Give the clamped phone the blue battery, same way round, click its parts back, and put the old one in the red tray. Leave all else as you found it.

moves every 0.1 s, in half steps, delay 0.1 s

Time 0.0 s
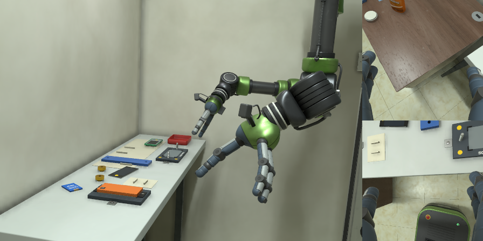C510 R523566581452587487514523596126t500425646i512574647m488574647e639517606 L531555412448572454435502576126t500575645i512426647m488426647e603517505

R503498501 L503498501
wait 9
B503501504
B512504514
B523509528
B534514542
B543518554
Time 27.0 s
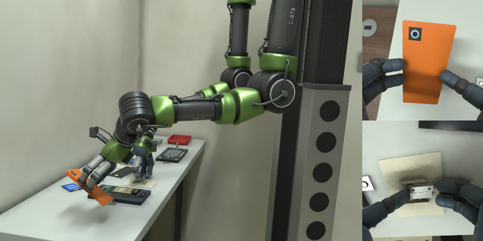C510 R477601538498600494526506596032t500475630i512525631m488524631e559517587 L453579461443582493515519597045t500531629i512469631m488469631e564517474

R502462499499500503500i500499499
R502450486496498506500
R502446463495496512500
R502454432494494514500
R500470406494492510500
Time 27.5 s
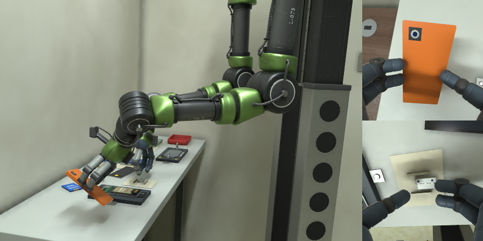C510 R477594536495600493525508596032t500475630i512524630m488524631e561516588 L453579462443582493515519597045t500531629i512469631m488469631e564517474

R500484388496490504500
R499494382498490501500
R499496385501490497500
R499498395503492492500
R500504415505492488500
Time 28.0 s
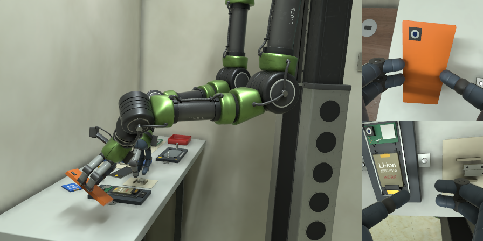C510 R476590515492599491519511598032t500475630i512524630m488524631e554517585 L453579461443582493515519597045t500531629i512469631m488469631e564517474

R501516439505494488500
R502520463
hold
R502506495501500497500
hold
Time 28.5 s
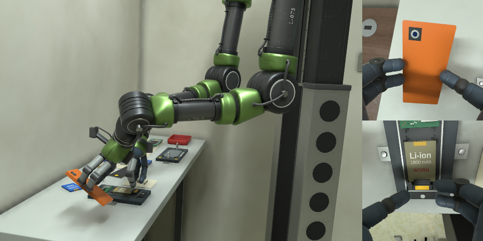C510 R476593503499600494516507599032t500475630i512524630m488524631e544516577 L453579461443582493515519597045t500531629i512469631m488469631e564517474

R501500502500500500500
hold
hold
R501510502
R503520501
R503524501
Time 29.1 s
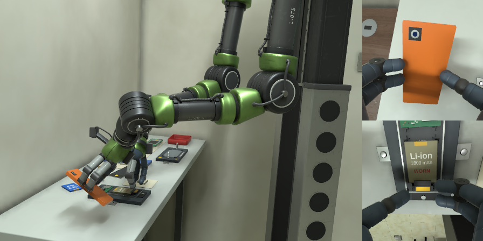C510 R476594503499600494516506599032t500475630i512524630m488524631e544516577 L453579461443582493515519597045t500531629i512469631m488469631e564517474

R503522501
hold
R500506500
hold
Rt500505500i500496501m500495500
Rt500506500
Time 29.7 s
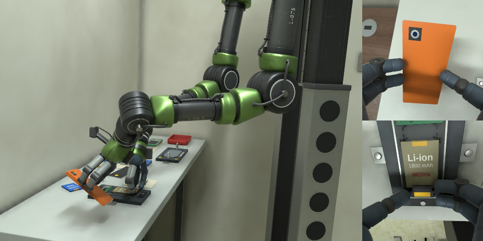C510 R476597502499600494516506599032t500475630i512523630m488524631e543516576 L453579461443582493515519597045t500531629i512469631m488469631e564517474

Ri500495501m500495500
Rt500506499i500495500m500495499
Rt500506500i500495500m500499500
Rt500501500i500495500
Rt500504497i500497498m500496498
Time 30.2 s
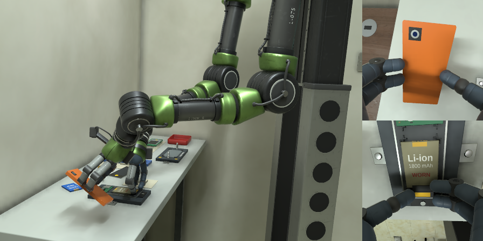C510 R476597502499600494516506599020t500482631i512518631m488520631e543516576 L453579461443582493515519597045t500531629i512469631m488469631e564517474

Rt500511492i500492495m500491495 Lt500476487i500519491m500519491
Rt500517488i500487493m500486493
Rt500519487i500486493m500485493
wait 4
R503496501
R503492501
R503488501
R503482501
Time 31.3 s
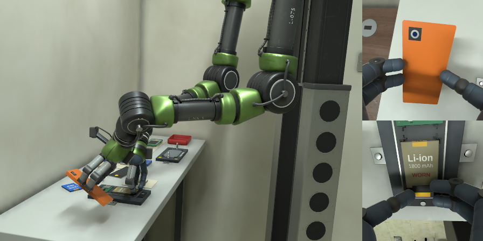C510 R476597502499600494516506599020t500482630i512518631m488520631e543516576 L453579461443582493515519597045t500531629i512469631m488469631e564517474

R503476501
R504476503
R505470511496500504500
R508462525494500510500
R518468554492500511500
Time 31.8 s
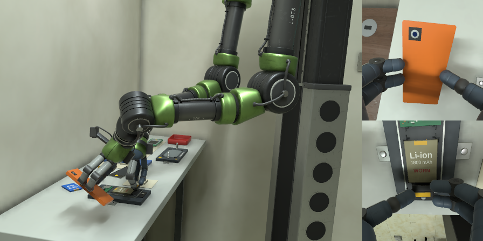C510 R476594503499600494516507599020t500482630i512518631m488520631e544516577 L453579461443582493515519597045t500531629i512469631m488469631e564517474

R527478581494500510500
R535492606
R538498622500500504500
R539508624
R536520618504500500500
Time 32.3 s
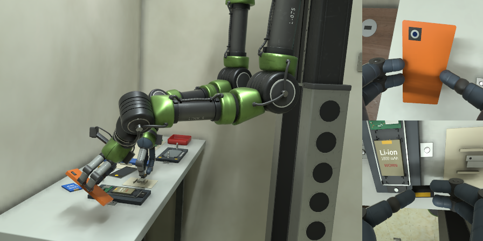C510 R480589516493599489515512598020t500482630i512518631m488520631e558517588 L453579461443582493515519597045t500531629i512469631m488469631e564517474

R527540591507500492500
R520554562509500487500
R510556533507500487500
R505550515
R503532505
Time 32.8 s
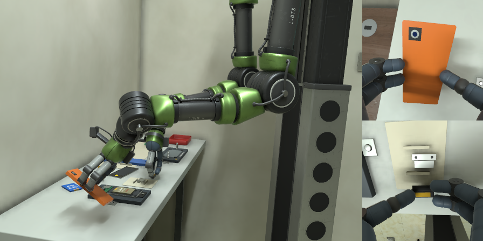C510 R486596536496600493515508599020t500482630i512518631m488520631e566516590 L453579462443582493515519597045t500531629i512469631m488469631e564517474

hold
hold
hold
hold
hold
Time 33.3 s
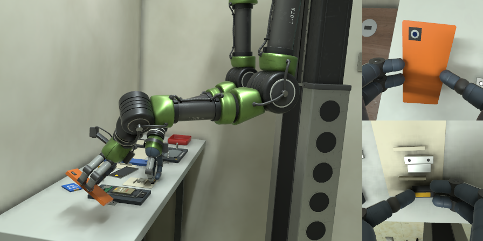C510 R486601537499600494515506599020t500482630i512518631m488520631e564516589 L453579462443582493515519597045t500531629i512469631m488469631e564517474

Rt500510494i500492496m500492496
Rt500500499i500499500m500499500
Rt500498500i500502500m500501500
Rt500497500i500503500m500503500
Rt500496500i500505500m500505500
Rt500496500i500505500
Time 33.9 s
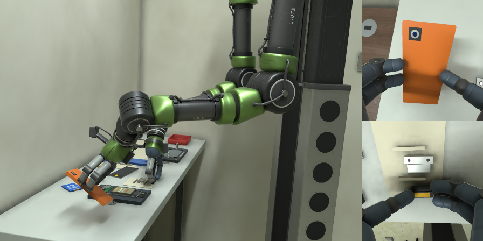C510 R486601537499600494515506599022t500480629i512519631m488521631e564516589 L453579462443582493515519597045t500531629i512469631m488469631e564517474

Rt500496500m500502500
Rt500498500
R503496501
R503490501
R502478499t500495500i500505500m500504500
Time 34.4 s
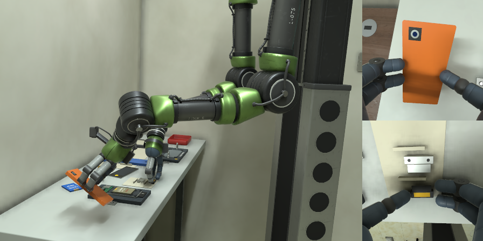C510 R486601537499600494516506599031t500476630i512524631m488524631e564516589 L453579461443582493515519597045t500531629i512469631m488469631e564517474

R502462499499500503500
R494450487497502508500
R483446466494502514500
R467456438494504514500
R453470414496504509500
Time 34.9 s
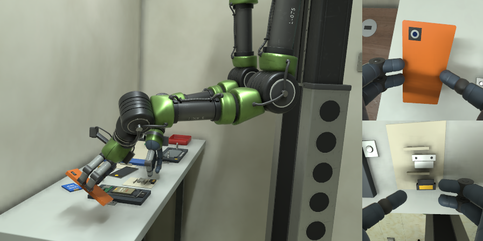C510 R485594535495600493516508598040t500471630i512528631m488528631e566516590 L453579462443582493515519597045t500531629i512469631m488469631e564517474

R442484397497504504500
R437492391498504501500
R441496395503506496500
R446498404508504489500
R457506423512504488500
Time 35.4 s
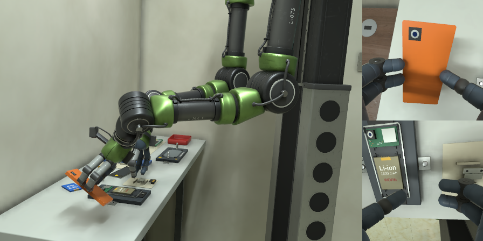C510 R474590516492599492519510598041t500471630i512529631m488528631e552517584 L453579461443582493515519597045t500531629i512469631m488469631e564517474

R471518445512502488500
R485522470509502491500
R494516487
R498508496501500497500
hold
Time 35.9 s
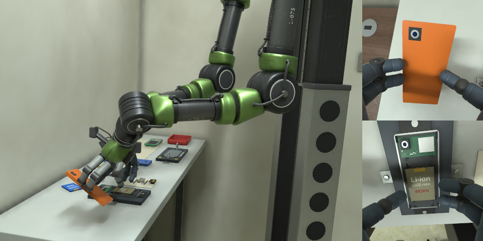C510 R468593504499600499521501598041t500471630i512529631m488528631e538515573 L453579461443582493515519597045t500531629i512469631m488469631e564517474

hold
hold
R501508502
R503518501
R503524501
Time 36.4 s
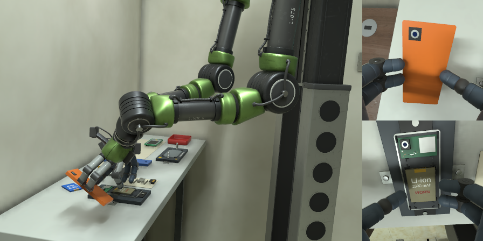C510 R468594504500600499521501598041t500471630i512529631m488528631e538515573 L453579461443582493515519597045t500531629i512469631m488469631e564517474

R503522501
hold
hold
hold
Rt500504500i500495500m500495500
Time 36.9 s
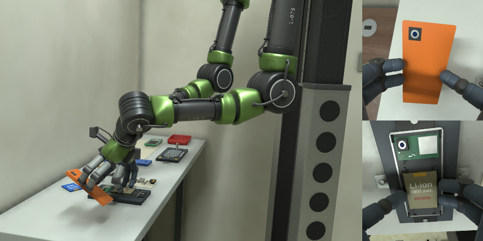C510 R468598504500600499521501598041t500471630i512529631m488528631e537514572 L453579461443582493515519597045t500531629i512469631m488469631e564517474

Rt500505500
Rt500505500i500495500m500495500
Rt500505500i500495500m500499500
Rt500505500i500500499
Rt500505500i500500499
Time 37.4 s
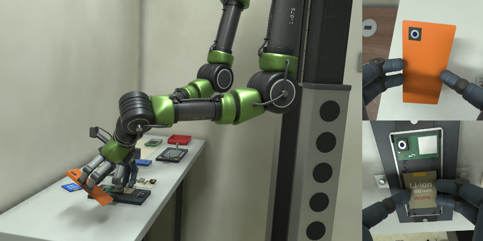C510 R468598504500600499521502598031t500477630i512524631m488524631e537514572 L453579461443582493515519597045t500531629i512469631m488469631e564517474

Rt500502499i500497499m500498499
Rt500504497i500494498m500494498
Rt500507496i500492497m500492497
Rt500508496i500492497
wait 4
R501494502
R501484502
R502464504497498504500
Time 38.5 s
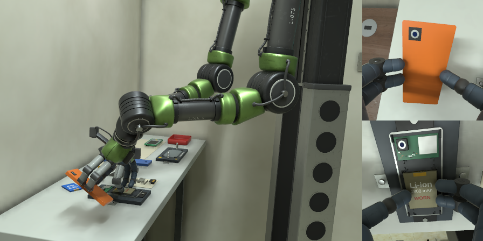C510 R468598504500600499521501598030t500477629i512524631m488524631e537514572 L453579461443582493515519597045t500531629i512469631m488469631e564517474

R502444508493492508500
R503426519482480522500
R503414530475470535500
R503416552472462547500
R501426573476458554500
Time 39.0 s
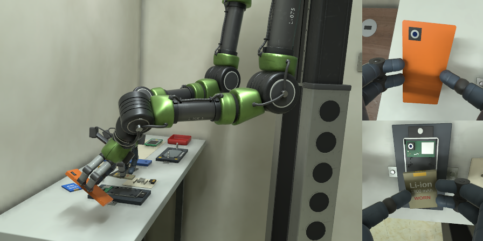C510 R467585507488599488509513599030t500477629i512524631m488524631e544516578 L453579461443582493515519597045t500531629i512469631m488469631e564517474

R498444595482456558500
R494462610490454561500
R493478620503454561500
R492490629516456559500
R493496635530456552500
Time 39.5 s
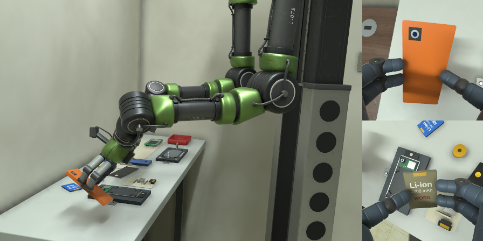C510 R466576527457586472471517594030t500477629i512524631m488524631e563516589 L453579462443582493515519597045t500531629i512469631m488469631e564517474

R493498640541458542500
R497498642550458533500
R500500643557460525500 Lt500476486i500519492m500519492
R502500644563460514500
R504500643564460504500
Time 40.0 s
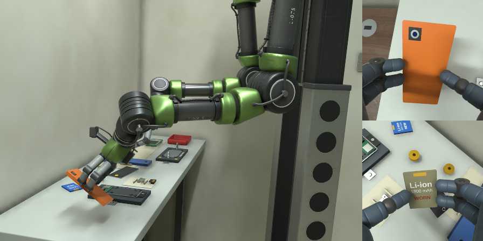C510 R464575556442579480444479580030t500477629i512524631m488524631e572515586 L453579462443582493515519597045t500531629i512469631m488469631e564517474

R507500644566460498500
R511498644564460499500
R516500644564460499500
R518498645565458497500
R523498645566458494500
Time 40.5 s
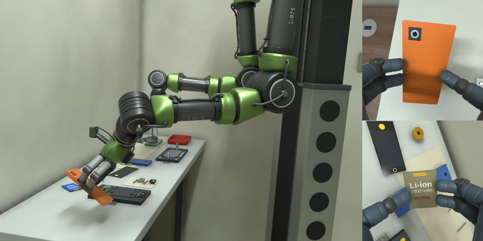C510 R466575585443582499426450545030t500477629i512524631m488524631e570515583 L453579462443582493515519597045t500531629i512469631m488469631e564517474

R526498646564458490500
R529500644563458487500
R533500642564458484500
R536500641563460482500
R540498639564460481500
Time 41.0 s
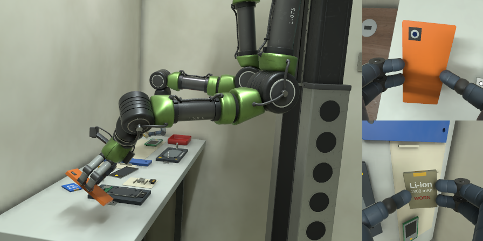C510 R472576614447583517416446497030t500477629i512524631m488524631e569515580 L453579462443582493515519597045t500531629i512469631m488469631e564517474

R543498637564460480500
R547498635563460478500
R549498634559460471500
R552498635556460465500i500493498
R555498633551458459500
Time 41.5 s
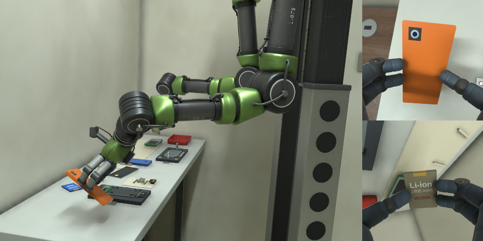C510 R481576642452580536416470455030t500477629i512524631m488524631e570515577 L453579462443582493515519597045t500531629i512469631m488469631e564517474

R558498634545458455500
R560498631535458449500
R562496630523456444500
R561496624508456440500
R560494620495456440500
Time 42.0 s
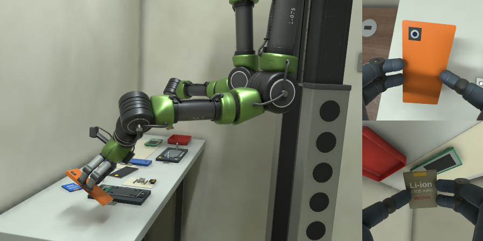C510 R493576668467584543431510428030t500477629i512524631m488524631e565516575 L453579462443582493515519597045t500531629i512469631m488469631e564517474

R559496614481456444500
R557496610471456450500
R553506603462456454500
R549518594458456461500
R537532571461462470500
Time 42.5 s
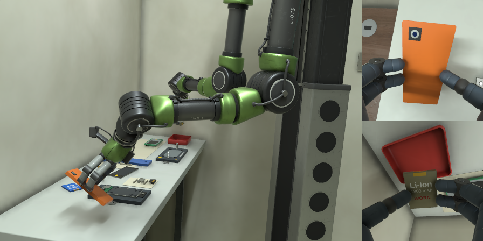C510 R505577690490597520462515409030t500477629i512524631m488524631e551517588 L453579462443582493515519597045t500531629i512469631m488469631e564517474

R525542546468470480500
R514534520480482487500
R508518507490490494500
hold
hold
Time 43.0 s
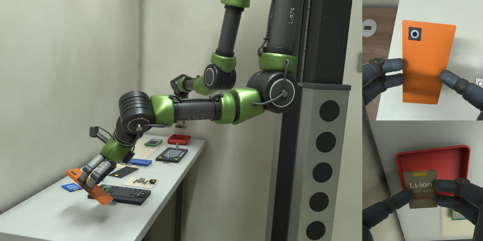C510 R509584697500600501479501402030t500477629i512524631m488524631e544514603 L453579462443582493515519597045t500531629i512469631m488469631e564517474

hold
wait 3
R501500497
R502500495
hold
hold
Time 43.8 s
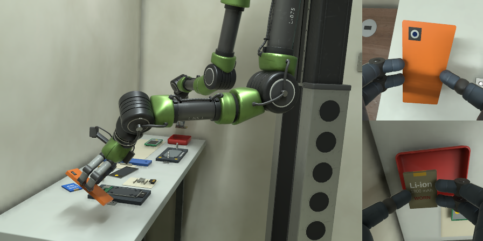C510 R509584697500600501479501402030t500477629i512524631m488524631e544514603 L453579462443582493515519597045t500531629i512469631m488469631e564517474

R502498499
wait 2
R497522486
R493546477500498500500
R494572474
R497578486
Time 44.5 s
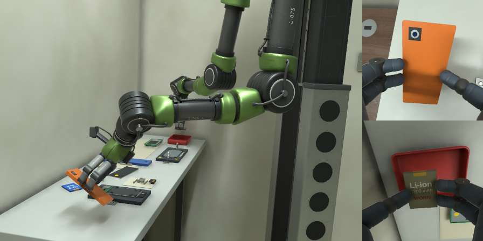C510 R508587695500600501480501402030t500477629i512524631m488524631e544515602 L453579462443582493515519597045t500531629i512469631m488469631e564517474

R499572494
R501556497
R501534497 L502498499
R502516499
hold
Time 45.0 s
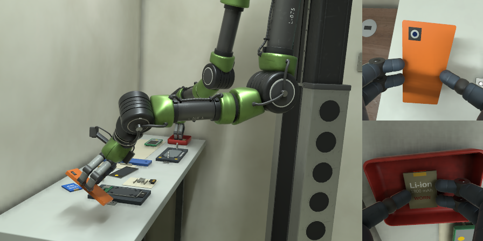C510 R508600693500600501480501402030t500477629i512524631m488524631e543514605 L453579462443582493515519597045t500531629i512469631m488469631e564517474

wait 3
Rt500504498i500497499m500496498
Rt500499500i500499500m500499500
Rt500498500i500502500m500502500
Rt500497500i500503500m500503500
Rt500496500i500504500m500504500
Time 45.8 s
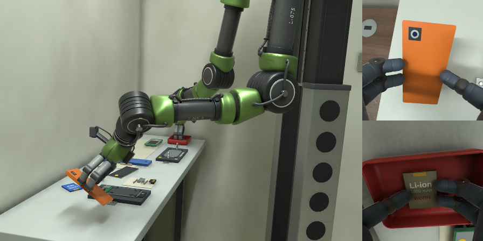C510 R508601693500600501480501402032t500476629i512525631m488525631e542514605 L453579462443582493515519597045t500531629i512469631m488469631e564517474

Ri500502500m500502500
hold
hold
R502494499
R502490499
R501476497
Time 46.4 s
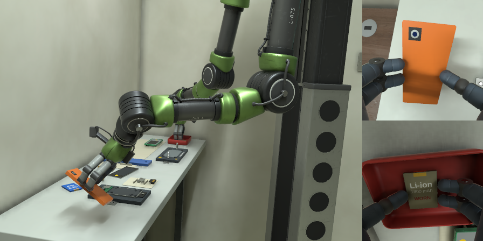C510 R508601693500600501480501402038t500472629i512527631m488527631e542514605 L453579462443582493515519597045t500531629i512469631m488469631e564517474

R500458496
R501436493508506503500t500498500i500501499m500501499
R501420488519516511500
R497414477531530518500i500501500m500501500
R491414464537540526500
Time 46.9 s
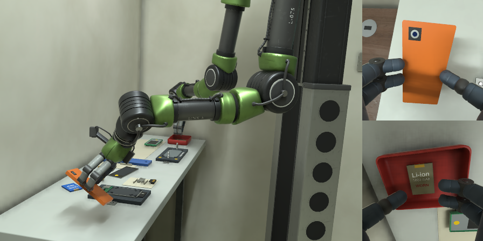C510 R507592693499600505477504403040t500471629i512528630m488528630e545515600 L453579462443582493515519597045t500531629i512469631m488469631e564517474

R482424446540546531500
R475438432539548539500
R468454418534548546500
R464468409528548551500
R460480402517548552500
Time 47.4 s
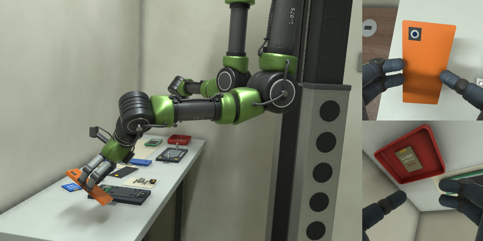C510 R502577681481591535443519420041t500470629i512529631m488529631e555517582 L453579462443582493515519597045t500531629i512469631m488469631e564517474

R458490398506548553500
R456496393492548551500
R455500391477548547500
R451500388466546544500
R448500387461546542500
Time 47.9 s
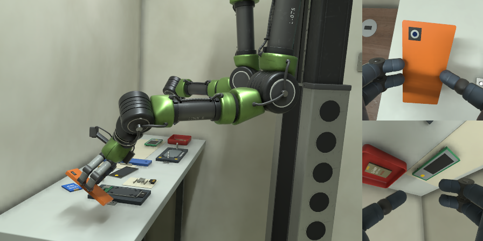C510 R494575662466582545418498442041t500470629i512529631m488529631e566515575 L453579462443582493515519597045t500531629i512469631m488469631e564517474

R449500384457546539500
R450500386454546538500
R450500386451546536500
R450500386450546534500
R448500387447546533500
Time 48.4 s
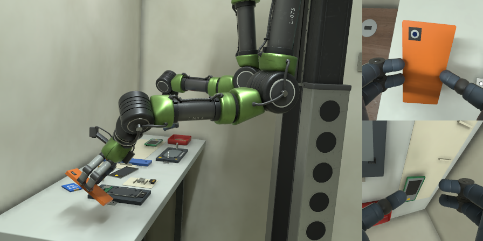C510 R482575637455583534411459481041t500470629i512529631m488529631e569515577 L453579462443582493515519597045t500531629i512469631m488469631e564517474

R448500387445544529500
R449500389444544528500
R449500389444542528500
R450498391445542529500
R450498391444542530500
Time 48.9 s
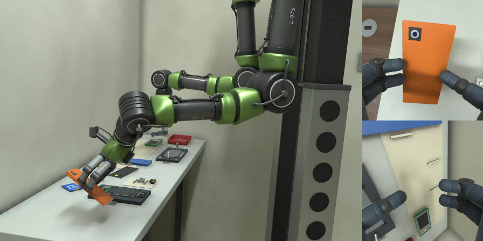C510 R472575616448583522420444522041t500470629i512529631m488529631e569515579 L453579462443582493515519597045t500531629i512469631m488469631e564517474

R450498391441542525500
R448500392438542520500
R448500392437542513500
R446498391436542507500
R447498388437544504500
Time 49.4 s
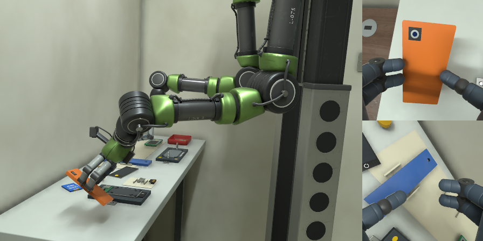C510 R461576591439579506445453569041t500470629i512529631m488529631e569515581 L453579462443582493515519597045t500531629i512469631m488469631e564517474

R444496387437544500500
R446498386438544497500
R446498386437544495500
R445498384439546494500
R444498383440548492500
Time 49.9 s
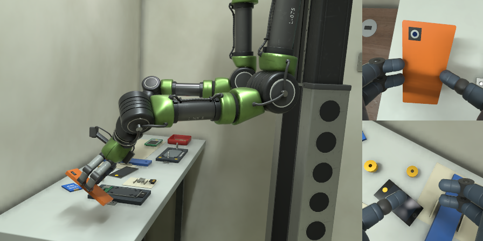C510 R450576568440580491470488595041t500470629i512529631m488529631e564516584 L453579462443582493515519597045t500531629i512469631m488469631e564517474

R442496384445548487500
R442496384447550479500 Lt500475485i500519493m500519493
R441496386454550471500
R442496388462550463500
R444498392470550457500
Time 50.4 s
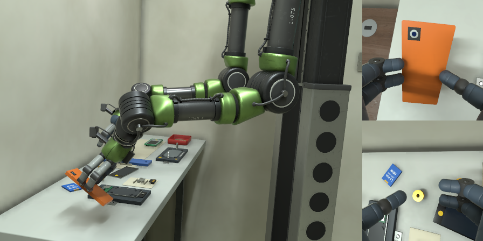C510 R440576547445582483502522598041t500470629i512529631m488529631e555517585 L453579462443582493515519597045t500530629i512468632m488468632e564517474

R448502396478550451500
R453508401488550448500
R456518406496550446500
R461532417503550447500 Lt500477486i500521491m500521491
R467550434510550448500
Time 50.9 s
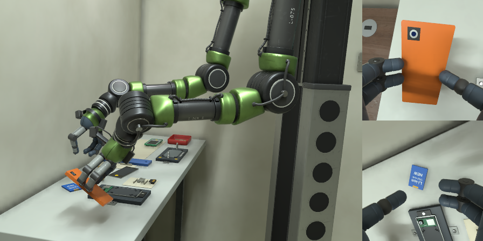C510 R429579524473595487547525585041t500470629i512529631m488529631e534515578 L453579461443582493515519597045t500530628i512468632m488468632e564517474

R477560453513544454500
R487560473512534465500
R496548487509522478500
R500528496505512488500
hold
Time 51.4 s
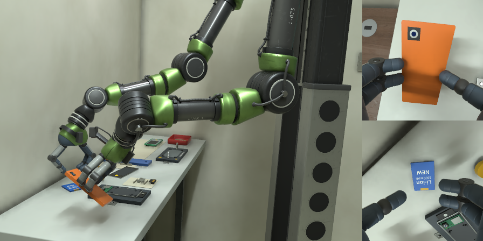C510 R425590516498600499571502570041t500470629i512529631m488529631e513506565 L453579461443582493515519597045t500530628i512468632m488468632e564517474

hold
hold
hold
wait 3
R502496504
hold
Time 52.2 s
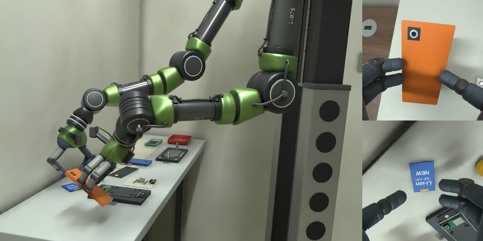C510 R425591516499600499572501569041t500470629i512529631m488529631e511504564 L453579461443582493515519597045t500530628i512468632m488468632e564517474

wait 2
Lt500477488
hold
R503502501
R503516501
R503534501
R501546502500498500500
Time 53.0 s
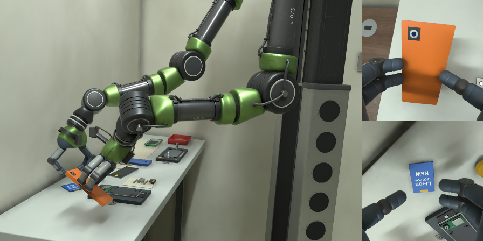C510 R425591517499600499572501569041t500470629i512529631m488529631e511504564 L453579461443582493515519597045t500530628i512468632m488468632e564517474

R501550502
R502546504498498501500
R502534504
R502520504
hold
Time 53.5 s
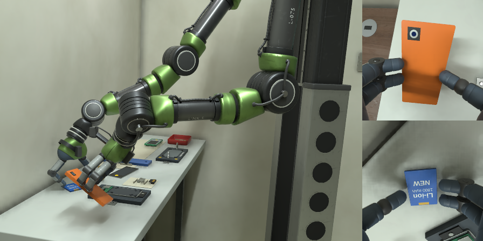C510 R425601517499600499571501570041t500470629i512529631m488529631e505500561 L453579461443582493515519597045t500530628i512468632m488468632e564517474

hold
Rt500504500i500496500m500496500
R503498501t500505500i500495500m500495500
Ri500495500m500495500
Ri500495500m500495500
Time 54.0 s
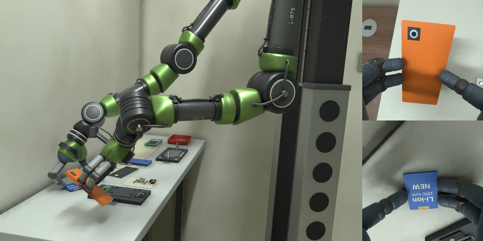C510 R425602517499600499571502570036t500473629i512526631m488526631e504499561 L453579461443582493515519597045t500530628i512468632m488468632e564517474

Rt500502499i500498499m500498499
Rt500503499i500498499m500498499
Rt500504499i500497499m500497499
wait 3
R503494501
R503484501m500497499
R503464501t500505498i500497499
